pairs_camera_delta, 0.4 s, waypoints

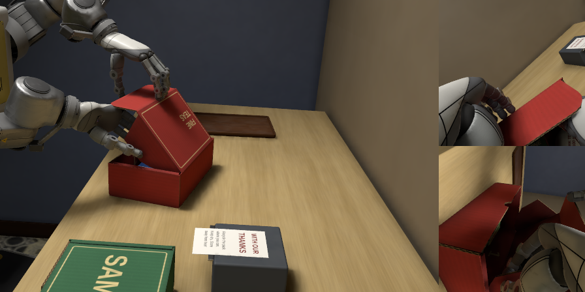R -167 10 991, 80 60 -4, 31 -36 88, 1, tips 18 43 132, 22 61 134, 6 60 134, -11 60 131. L -179 -114 1070, 15 95 29, -95 6 30, 79, tips 11 -3 134, 25 -99 136, 7 -99 135, -12 -99 131. Base. Camera 473, 6 -94 -35

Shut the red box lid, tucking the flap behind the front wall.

R: position x=+0 y=+0 z=+0 rotation rx=+0.3 ry=-0.3 rz=+0.4 grip=+4 thumb thumb_x=+0 thumb_y=-1 thumb_z=-1 index index_x=+0 index_y=+3 index_z=+0 middle middle_x=+0 middle_y=+3 middle_z=+0 ring ring_x=+0 ring_y=+3 ring_z=+0 | L: position x=+0 y=+6 z=+2 rotation rx=+0.2 ry=-0.7 rz=+1.7 grip=+1 thumb thumb_x=+0 thumb_y=+0 thumb_z=+0 middle middle_x=+0 middle_y=+0 middle_z=+0 ring ring_x=+0 ring_y=+0 ring_z=+0 | base forward=+0 left=+0 turn_left=+0.0
